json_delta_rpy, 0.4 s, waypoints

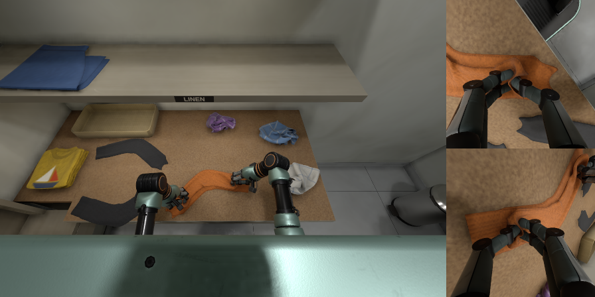R 399 -54 830, 0 59 -81, 10 80 59, 0, tips 0 -9 145, 12 4 146, -12 3 146. L 306 190 824, 0 -14 -99, -72 68 -10, 0, tips 0 -7 141, 12 -19 145, -12 -20 145. Base. Head 0 58. Camera 122 0 1563, 53 0 -85, 0 -100 0

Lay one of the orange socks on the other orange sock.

{"right": {"position": {"x": -5.9, "y": -4.6, "z": -0.6}, "rotation": {"roll": -1.9, "pitch": 0.1, "yaw": -0.2}, "thumb": {"thumb_x": 0.0, "thumb_y": 24.0, "thumb_z": -13.9}, "index": {"index_x": 0.0, "index_y": -19.6, "index_z": -10.4}, "middle": {"middle_x": 0.0, "middle_y": -18.5, "middle_z": -10.0}}, "left": {"position": {"x": -8.8, "y": 0.3, "z": 0.7}, "rotation": {"roll": 0.0, "pitch": -0.1, "yaw": 0.0}, "thumb": {"thumb_x": 0.0, "thumb_y": -14.2, "thumb_z": -9.9}, "index": {"index_x": 0.0, "index_y": 16.5, "index_z": -5.9}, "middle": {"middle_x": 0.0, "middle_y": 14.2, "middle_z": -5.0}}, "base": {"forward": 0.0, "left": -0.2, "turn_left": 0.0}, "head": {"pan": -0.1, "tilt": 0.0}}
